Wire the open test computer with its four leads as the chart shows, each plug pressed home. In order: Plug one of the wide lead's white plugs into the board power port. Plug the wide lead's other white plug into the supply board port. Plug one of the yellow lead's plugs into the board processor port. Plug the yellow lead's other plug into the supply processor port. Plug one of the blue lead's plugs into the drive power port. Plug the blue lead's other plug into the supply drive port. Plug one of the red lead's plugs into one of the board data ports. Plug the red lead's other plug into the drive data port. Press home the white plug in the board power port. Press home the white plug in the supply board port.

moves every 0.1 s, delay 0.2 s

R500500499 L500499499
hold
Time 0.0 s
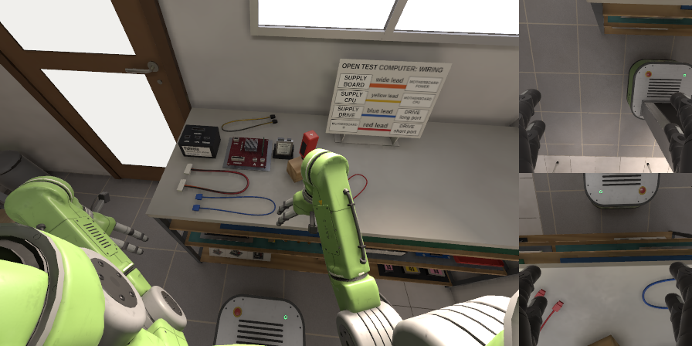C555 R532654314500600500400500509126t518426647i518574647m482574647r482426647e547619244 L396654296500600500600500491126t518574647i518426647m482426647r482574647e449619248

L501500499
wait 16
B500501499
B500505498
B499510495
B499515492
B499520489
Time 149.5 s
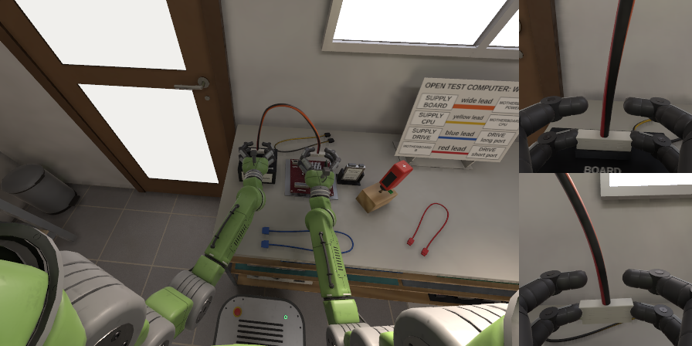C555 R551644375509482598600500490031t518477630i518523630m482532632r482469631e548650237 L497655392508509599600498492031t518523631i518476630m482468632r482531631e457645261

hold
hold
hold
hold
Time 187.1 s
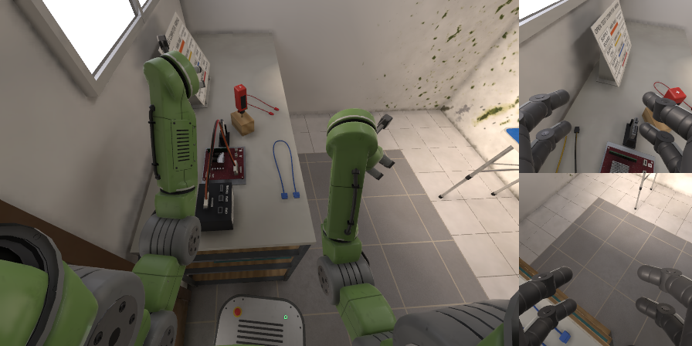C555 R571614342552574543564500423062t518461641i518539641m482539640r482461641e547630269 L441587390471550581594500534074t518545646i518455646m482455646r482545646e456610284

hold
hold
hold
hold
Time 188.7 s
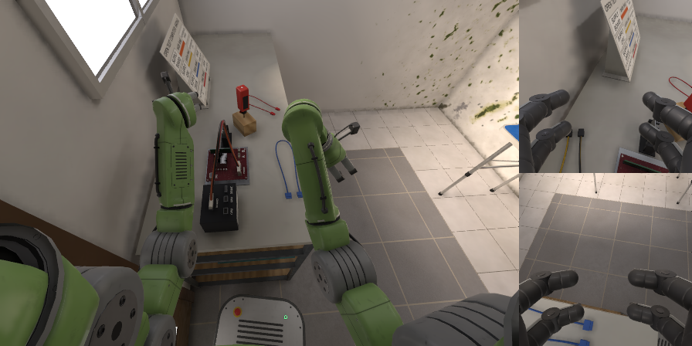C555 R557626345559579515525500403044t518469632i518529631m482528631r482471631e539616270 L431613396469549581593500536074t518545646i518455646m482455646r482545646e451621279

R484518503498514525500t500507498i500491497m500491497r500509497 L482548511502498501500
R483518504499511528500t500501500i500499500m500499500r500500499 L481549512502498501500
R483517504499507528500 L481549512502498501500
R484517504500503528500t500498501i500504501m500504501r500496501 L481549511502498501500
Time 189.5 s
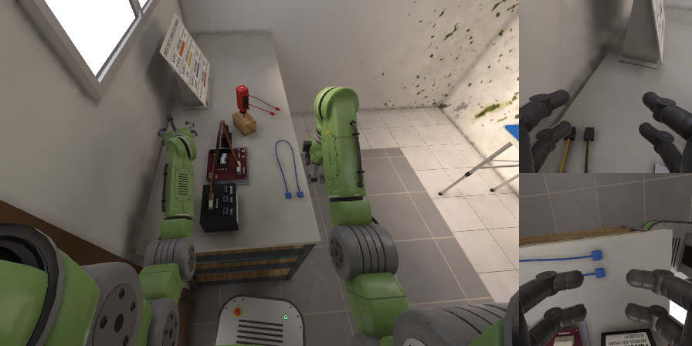C555 R541641348498600500498500400037t518473631i518527630m482527630r482473630e546605276 L415653407463545581591500541074t518545646i518455646m482455646r482545646e447632279

R493505501500499503500 L493528508
R497502499500499501500 L496516505
L498509502
R501500498
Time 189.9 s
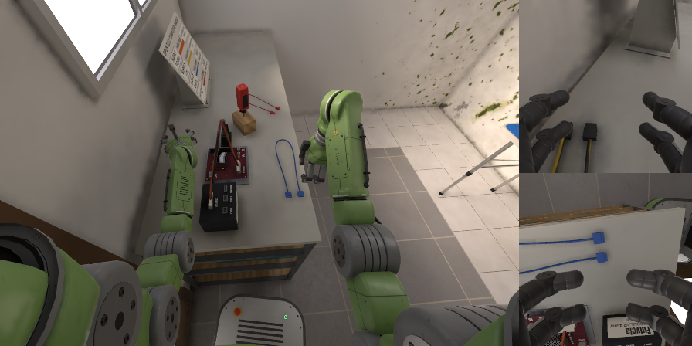C555 R537643350487599500499500400038t518473631i518527630m482527630r482473630e547606276 L412666411462544581591500542074t518545646i518455646m482455646r482545646e445633282

hold
hold
hold
hold
hold
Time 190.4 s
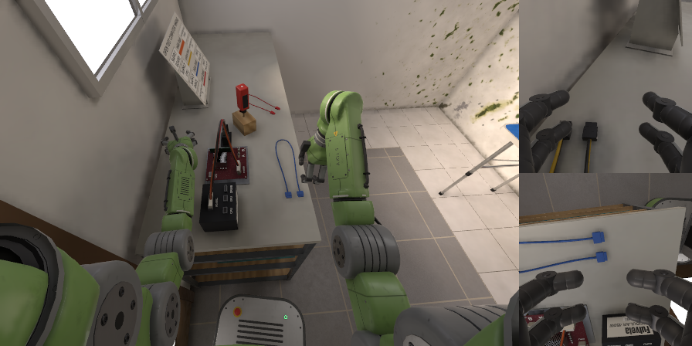C555 R537643350487599500499500400038t518473631i518527630m482527630r482473630e547606277 L411668411462544581591500542074t518545646i518455646m482455646r482545646e445633284

L501498499
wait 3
L500504500
L499510502
L499516504
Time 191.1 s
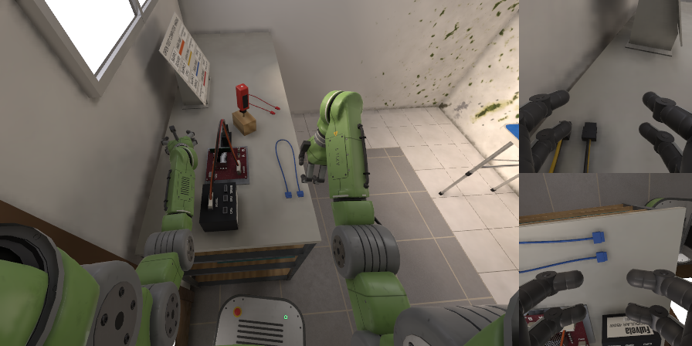C555 R537643350487599500499500400038t518473631i518527630m482527630r482473630e547606277 L411667411462544581591500542074t518545646i518455646m482455646r482545646e445633284

L499520505500501500500
L499519504
L500516501
L500510499
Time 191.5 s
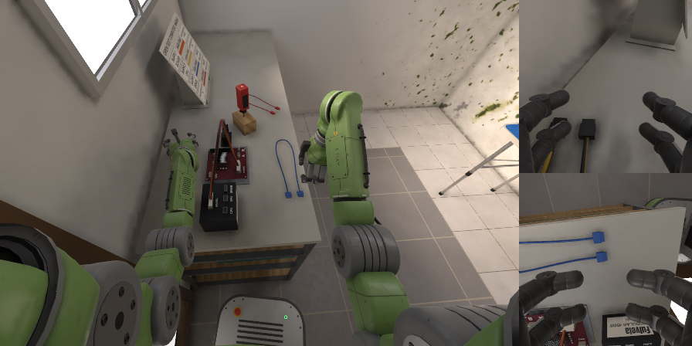C555 R537643350487599500499500400038t518473631i518527630m482527630r482473630e547606277 L411674413463544582591500542074t518545646i518455646m482455646r482545646e445633286

L501506499
L502502500
L504500501
L507499503
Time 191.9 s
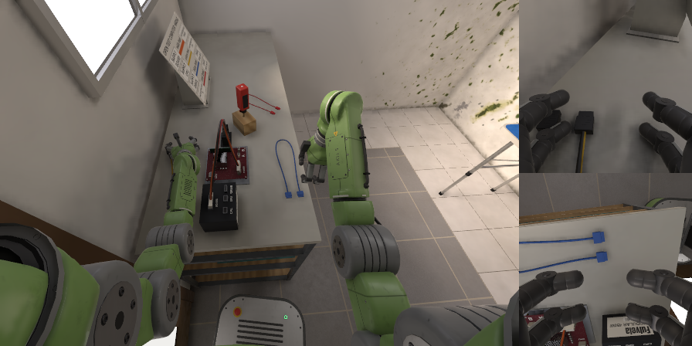C555 R537643350487599500499500400038t518473631i518527630m482527630r482473630e547606276 L411679414463544582591500541074t518545646i518455646m482455646r482545646e444633288

L510499505
L511499505
L511499505
L510499503
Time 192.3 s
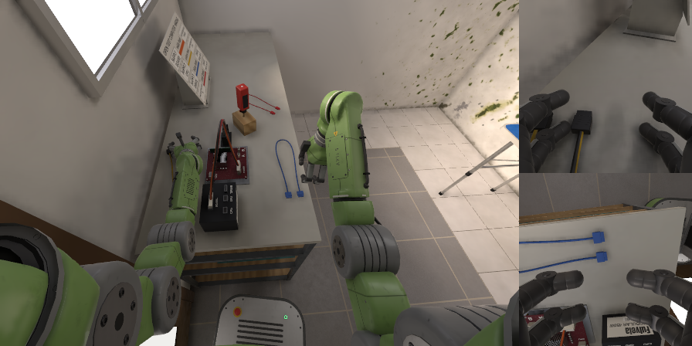C555 R537643350487599500499500400038t518473631i518527630m482527630r482473630e547606277 L413679415463544582591500541074t518545646i518455646m482455646r482545646e445633289

L507498502
L501494498
L496490495
L491488493
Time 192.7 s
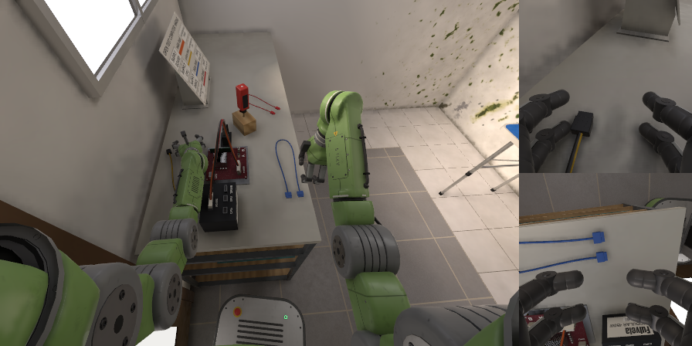C555 R537643350487599500499500400038t518473631i518527630m482527630r482473630e547606276 L417679417463544582591500541074t518545646i518455646m482455646r482545646e446633291

L488489494
L488493495
L490498496
L494500498
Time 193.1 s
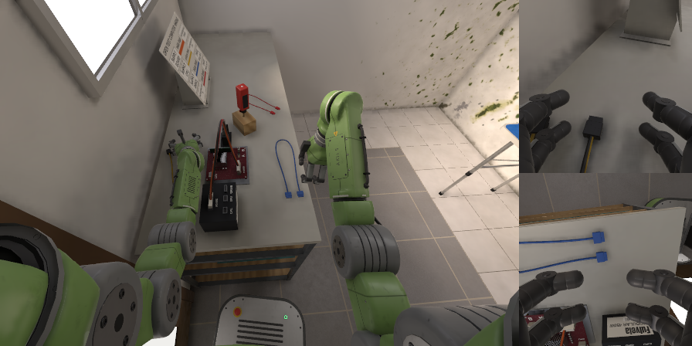C555 R537643350487599500499500400038t518473631i518527630m482527630r482473630e547606277 L414676416463544582591500541074t518545646i518455646m482455646r482545646e445633289

L498499499
L500498499
hold
L500499499t500497498i500504497m500503498r500497498
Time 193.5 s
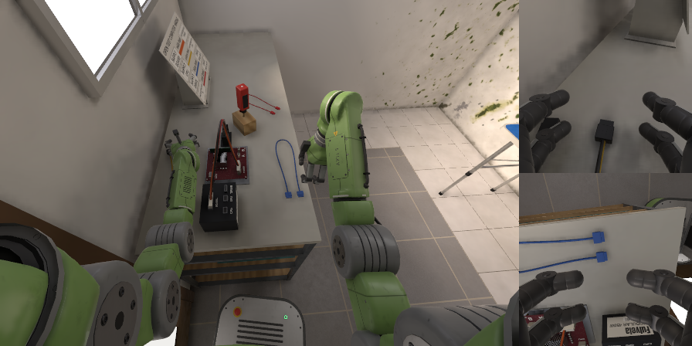C555 R537643350487599500499500400038t518473631i518527630m482527630r482473630e547606276 L411675415463544582591500541074t518545646i518455646m482455646r482545646e444632288

L499503501501502500500t500492492i500509489m500509490r500491490
L498508503501505500500t500489488i500512485m500512485r500487485
L497512504500504500500t500489487i500510488m500511487r500489487
L496511505t500492492i500510494m500510493r500490493
L498508505t500495496i500508498m500509498r500492498
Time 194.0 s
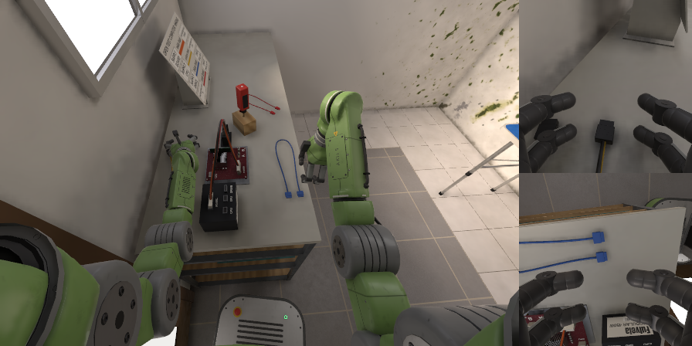C555 R537643350487599500499500400038t518473631i518527630m482527630r482473630e547606277 L411677416466544583592500538055t518537639i518466636m482465637r482535637e444632289

L499505503t500497499i500505500m500505500r500495500
Lt500496500i500503500m500503500r500496500
Lt500501502i500501500r500499500
Lt500496500i500501500m500501500r500499500
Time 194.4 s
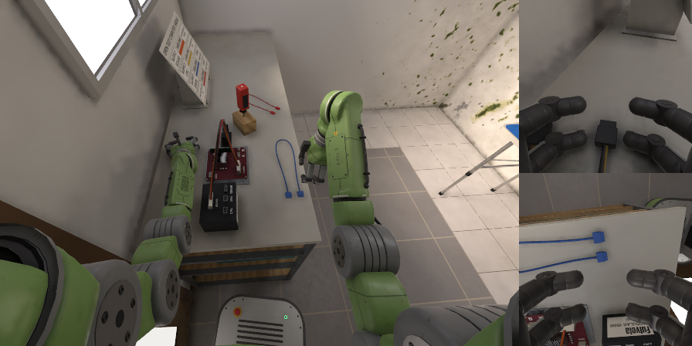C555 R537643350487599500499500400038t518473631i518527630m482527630r482473630e547606276 L410681418467544583593500537036t518528631i518475631m482476631r482525631e443631292

hold
Li500503500m500503500r500497500
Lt500495499i500505500m500505500r500495500
L500500499i500505500m500505500r500495500
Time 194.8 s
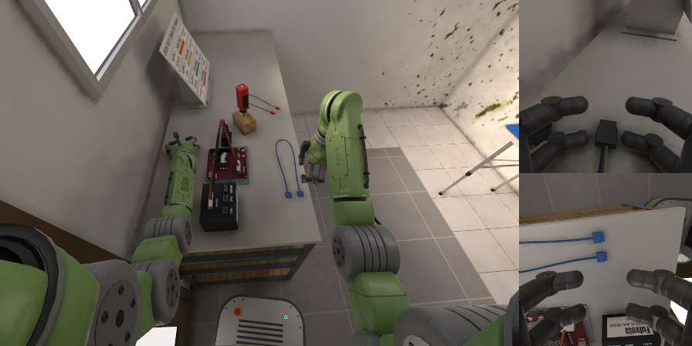C555 R537643350487599500499500400038t518473631i518527630m482527630r482473630e547606277 L410681418467544583593500537031t518524631i518477631m482477631r482523631e442631292

Lt500496500i500505500m500505500r500495500
Lt500497500i500505500m500505500r500495500
Lt500497500i500505500m500505500r500495500
Lt500497500i500505500m500500499r500500499
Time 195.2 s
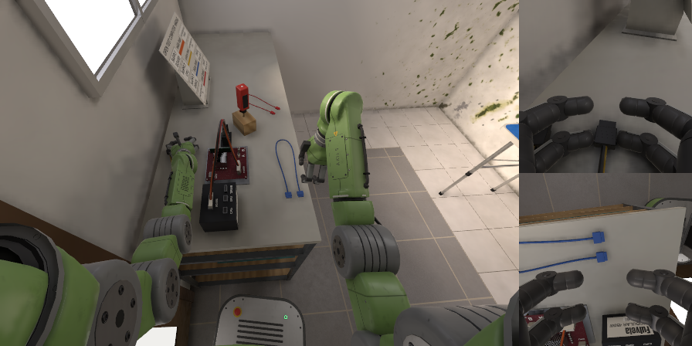C555 R537643350487599500499500400038t518473631i518527630m482527630r482473630e547606277 L409681418467544583593500537021t518519631i518482631m482482631r482518631e442631292

Lt500496500i500505500m500500499r500500499
Lt500496500i500505500
Lt500496500i500505500
Lt500496500i500505500
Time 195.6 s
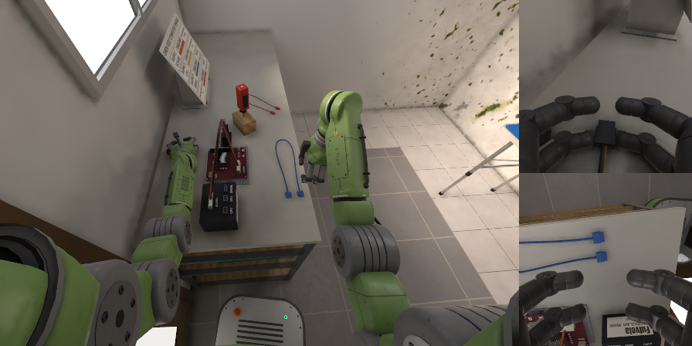C555 R537643350487599500499500400038t518473631i518527630m482527630r482473630e547606277 L409681418467544583593500537011t518515631i518488631m482482631r482518631e442631293

Lt500497500i500505500
Lt500497500
Lt500497500
Lt500496500
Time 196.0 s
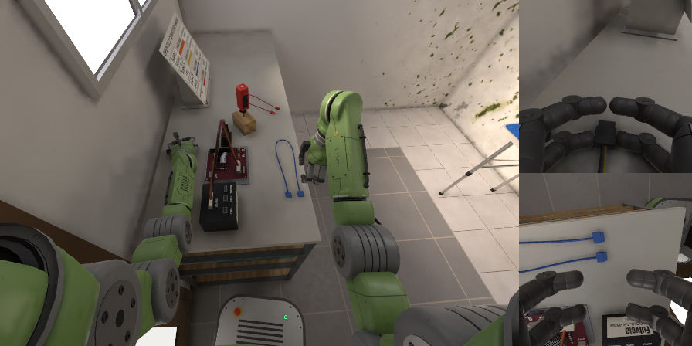C555 R537643350487599500499500400038t518473631i518527630m482527630r482473630e547606277 L409681418467544583593500537001t518510631i518494631m482482630r482518630e442631293

hold
Lt500496499
Lt500497497i500509495m500507497r500492497
Lt500491491i500518486m500518490r500482490
Lt500484486i500526477m500526482r500474482
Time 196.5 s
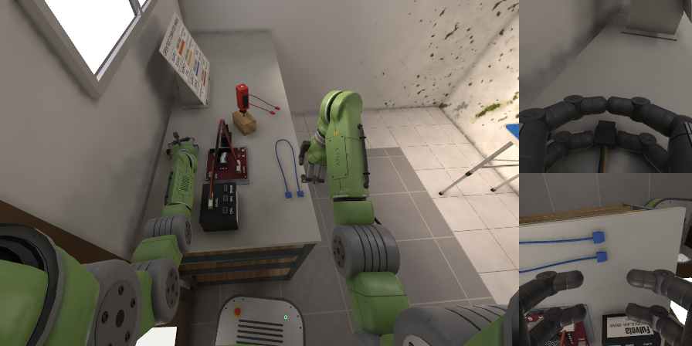C555 R537643350487599500499500400038t518473631i518527630m482527630r482473630e547606277 L409681418467544583593500537000t518507631i518494632m482482630r482518630e442631293

Lt500482486i500527476m500527481r500472480
hold
Lt500484487
hold
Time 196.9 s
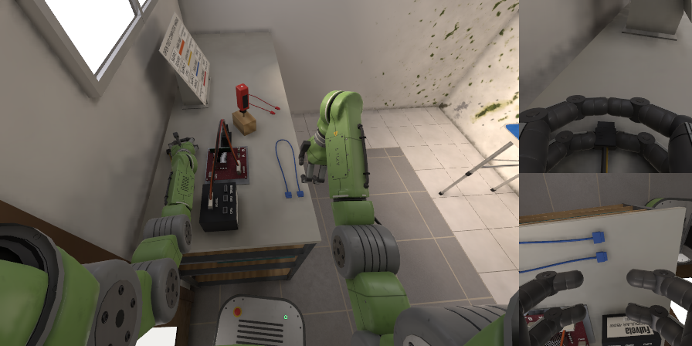C555 R537643350487599500499500400038t518473631i518527630m482527630r482473630e547606277 L410681418467544583593500537000t518506629i518497629m482484629r482516630e442631293

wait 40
L501492498
L501483497
L501467496
L500455494501499500500
L500447491503497497500
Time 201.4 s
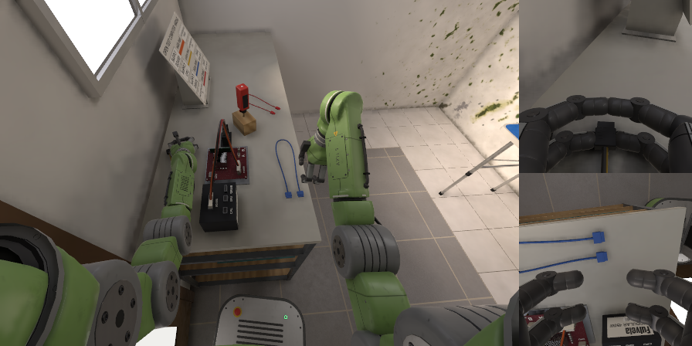C555 R537643350487599500499500400038t518473631i518527630m482527630r482473630e547606276 L410679417467544583593500537000t518506629i518497629m482484629r482516630e443631291

L500444490506495494500
L500444490510493490500
L500447490512491488500
L500450490514490486500
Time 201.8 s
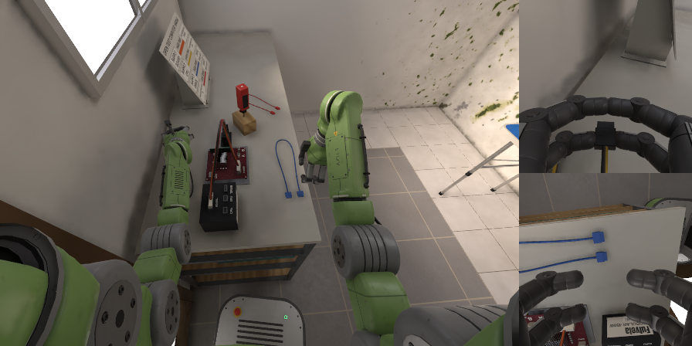C555 R537643350487599500499500400038t518473631i518527630m482527630r482473630e547606277 L410659415466542584591494540000t518506629i518497629m482484629r482516630e444630286

L499452490515489485500
L499454489515490484500
L500456489516491484500
L500456490516492483500
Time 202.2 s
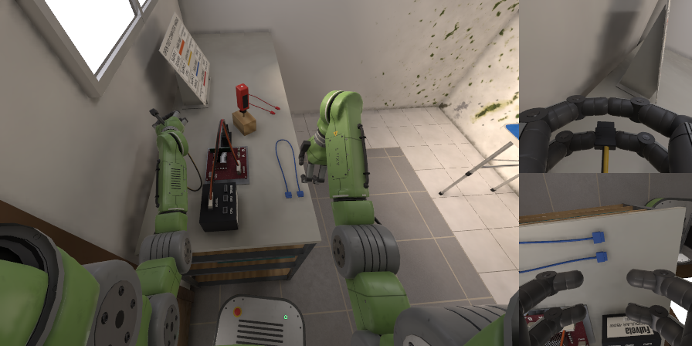C555 R537643350487599500499500400038t518473631i518527630m482527630r482473630e547606277 L409639411462534586582469548000t518506629i518497629m482484629r482516630e445630281

L501456491517493483500
L501456491517495483500
L502458490517496484500
L502456491517497484500
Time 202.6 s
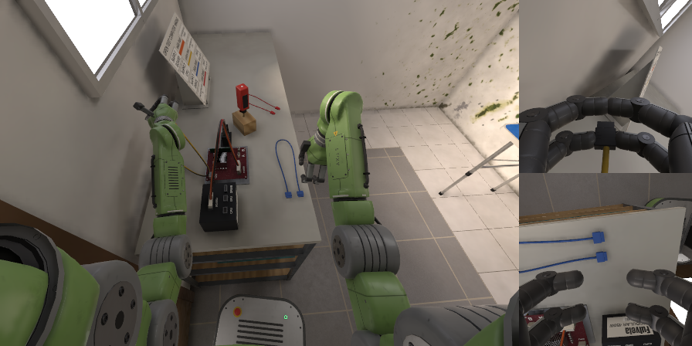C555 R537643350487599500499500400038t518473631i518527630m482527630r482473630e547606277 L409621407459523588565440547000t518506629i518497629m482484629r482516630e445630279

L503456491518497484500
L504454491518498484500
L505454491518499485500
L505452492518499486500
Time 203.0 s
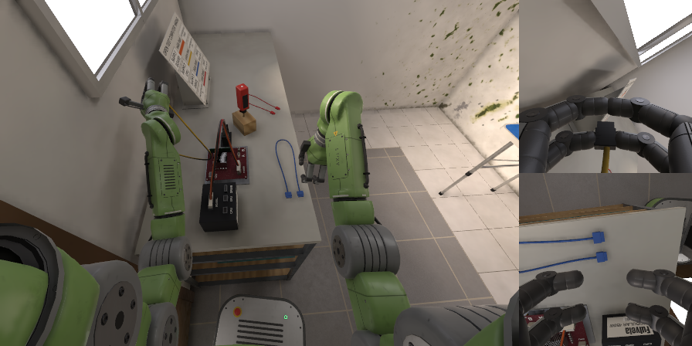C555 R537643350487599500499500400038t518473631i518527630m482527630r482473630e547606277 L410603404458511590546417532000t518506629i518497629m482484629r482516630e446629278

L505452492517500486500
L506450492516500487500
L507448492516501488500
L507447492515501490500
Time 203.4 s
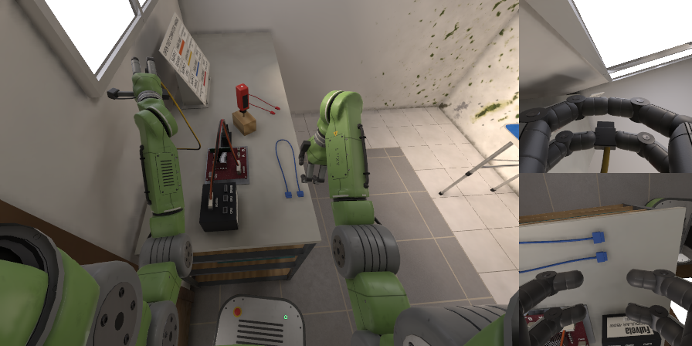C555 R537643350487599500499500400038t518473631i518527630m482527630r482473630e547606277 L412584401458498591527404510000t518506629i518497629m482484629r482516630e446628280

L507445491514501492500
L507444492512501494500
L507444492509501495500
L507443492507501497500
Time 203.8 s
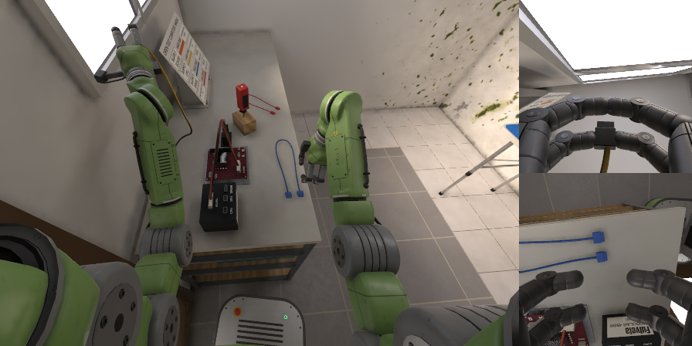C555 R537643350487599500499500400038t518473631i518527630m482527630r482473630e547606277 L414562398458485590512401489000t518506629i518497629m482484629r482516630e446624285

L507443492506501498500
L507443493505501500500
L508443493504501501500
L509443492503501502500
